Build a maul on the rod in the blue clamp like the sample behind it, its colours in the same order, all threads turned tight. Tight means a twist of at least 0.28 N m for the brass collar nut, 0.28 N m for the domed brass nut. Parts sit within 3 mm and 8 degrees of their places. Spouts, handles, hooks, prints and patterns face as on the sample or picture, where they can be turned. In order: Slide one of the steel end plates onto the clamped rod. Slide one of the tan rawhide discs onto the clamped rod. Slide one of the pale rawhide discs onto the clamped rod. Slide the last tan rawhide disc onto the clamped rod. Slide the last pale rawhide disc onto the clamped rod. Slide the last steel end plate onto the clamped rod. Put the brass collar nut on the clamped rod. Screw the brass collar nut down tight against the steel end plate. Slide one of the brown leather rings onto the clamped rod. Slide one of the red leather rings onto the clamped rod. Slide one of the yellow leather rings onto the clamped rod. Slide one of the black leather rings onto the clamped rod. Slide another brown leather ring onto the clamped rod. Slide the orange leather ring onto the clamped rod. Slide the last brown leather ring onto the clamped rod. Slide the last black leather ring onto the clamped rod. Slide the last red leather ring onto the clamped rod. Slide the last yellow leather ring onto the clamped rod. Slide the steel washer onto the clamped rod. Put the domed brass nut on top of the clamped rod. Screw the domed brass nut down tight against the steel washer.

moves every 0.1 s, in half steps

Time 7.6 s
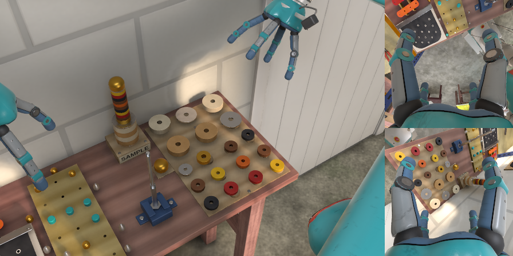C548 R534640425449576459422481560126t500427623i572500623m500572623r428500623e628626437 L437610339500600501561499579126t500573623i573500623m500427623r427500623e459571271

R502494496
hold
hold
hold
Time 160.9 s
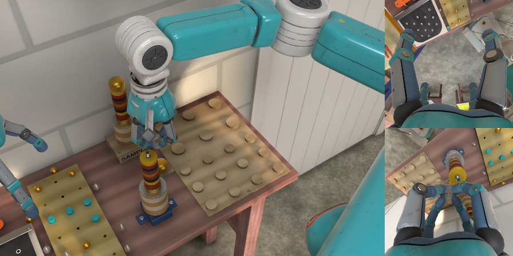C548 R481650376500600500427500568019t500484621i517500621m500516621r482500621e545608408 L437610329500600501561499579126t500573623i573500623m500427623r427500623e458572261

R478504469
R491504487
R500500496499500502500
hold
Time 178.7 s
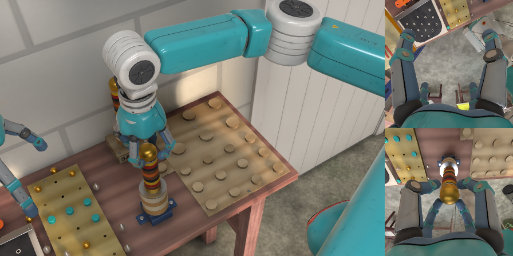C548 R478653372500600499598499481040t500473623i525500622m500526622r476500622e543609404 L437610329500600501561499579126t500573623i573500623m500427623r427500623e458570260

R503500499500396500500m500497501r503500501
R500496500502440501500t500503501i503500501m500498501r497500501
R500498500502492501500t500502500i500500501m500501500r501500500
R503498499500528500500t500504498i492500497m500492497r509500497
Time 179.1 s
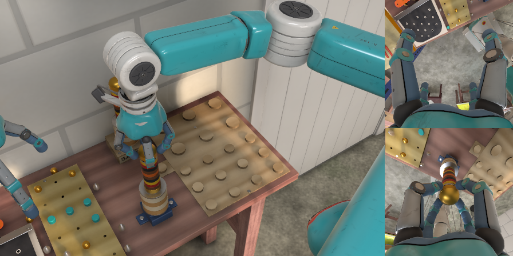C548 R478653372500600500597500525033t500478623i525500623m500524623r476500623e542609404 L437610329500600501561499579126t500573623i573500623m500427623r427500623e457571260

R503498499500550500500t500507496i485500494m500486494r515500494
R501498498500574500500t500506497i488500495m500489496r512500495
R500496500500596500500t500507497i488500495m500489495r513500494
R501496498500604500500
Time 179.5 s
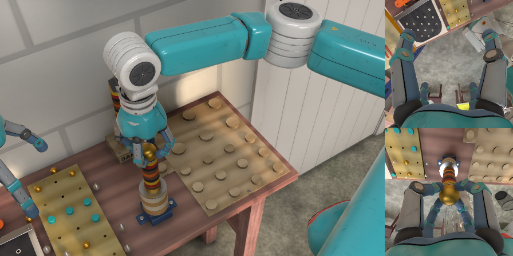C548 R478653372501600499596499474030t500479622i522500622m500522622r479500623e542610404 L437610329500600501561499579126t500573623i573500623m500427623r427500623e457571260

R501496498500606500500
R501496498500606500500m500489496e500496500
R501496498500608500500
R501496498500608500500
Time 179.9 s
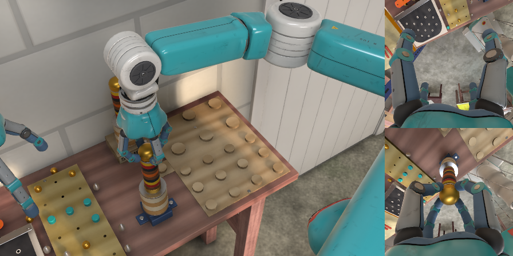C548 R478653372500600499558499419030t500479622i522500622m500522622r479500622e543610404 L437610329500600501561499579126t500573623i573500623m500427623r427500623e457570260

R501496498500608500500t500507497i487500494m500488495r513500494
R501496498500608500500i488500495m500489496r512500495
R501496498500608500500i487500494m500488495r513500494e499498502
R501496498500608500500t500509496i485499493m500486494r515499493 Le502506501
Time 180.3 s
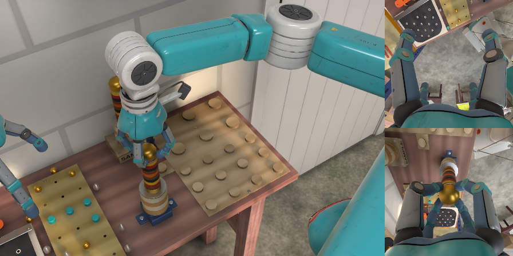C548 R478654372500600499473499404030t500479622i522500622m500522622r479500622e543611405 L437610329500600501561499579126t500573623i573500623m500427623r427500623e457571260

R501496498500608500500t500510496i483499492m500485493r517499492
R501496498500606500500i482499492m500484493r518499492
R501496498500606500500t500511495i482499492r518499492
R499496497500608500500t500509496i485499493m500487494r515499493
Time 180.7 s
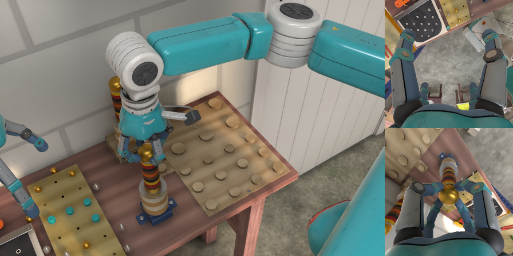C548 R478654372499600499413499451029t500479622i522500622m500521622r479500622e543611405 L437610329500600501561499579126t500573623i573500623m500427623r427500623e458571260

R499496497500608500500t500507497i487499495m500489496r513499495
R501496498500608500500t500509496i485499493m500487494r515499493
R499496497500608500500t500510496i483499493m500485494r517499492
R499496497500606500500t500511495i482499492m501484493r518499491
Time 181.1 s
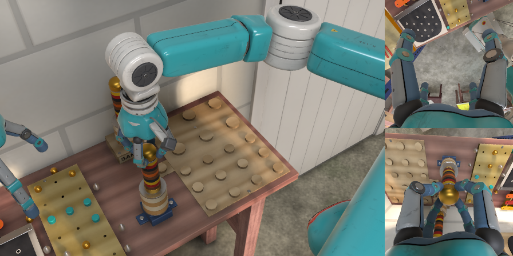C548 R478654372500600500404500528029t500478622i522500622m500521622r479500623e542612404 L437610329500600501561499579126t500573623i573500623m500427623r427500623e457571260

R501496498500608500500i483499492r518499491
R501496498500608500500i483499492r518499491e500498500
R499496497500606500500i483498492r518498491
R498496499502608501500i483498492r518498491
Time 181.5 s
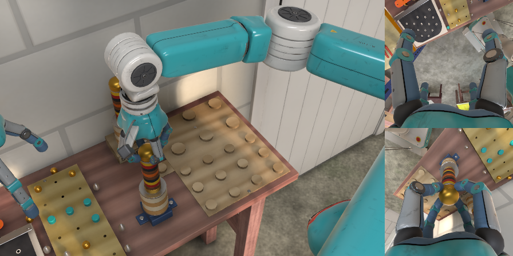C548 R478654372500600500452500588029t500479622i521500622m500521622r479500623e542612404 L437610329500600501561499579126t500573623i573500623m500427623r427500623e457571260

R500496500502608501500i483498492r519498491
R500496500499606502500i483498492r519498491
R500496500499606502500t500508497i487499494m500488495r514499494
R500496500500608500500t500503499i495499498m500496498r505499498e500496500
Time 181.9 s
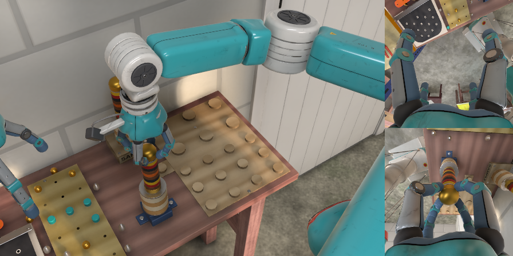C548 R478654372500600500519500598029t500479622i521500622m500521622r479500623e542614404 L437610329500600501561499579126t500573623i573500623m500427623r427500623e457571260

R500496500500602500500t500499500i501500500m500501500r499500500
R500496500500564500500t500498500i502500500m500502500r498500500
R500496500500524500500t500497500i503500500m500502500r497500500
R501498498t500496500i504500500m500503500r497500500
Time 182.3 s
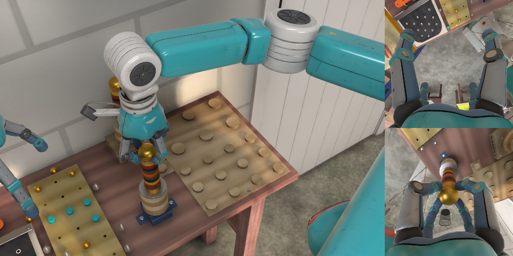C548 R478653372500600500570500571034t500476622i524500622m500524622r476500623e542613404 L437610329500600501561499579126t500573623i573500623m500427623r427500623e458571260

Rt500493500i507500500m500507500r492500499
Rt500494501i507500501r493500500
Rr495500500
R503498499t500498501
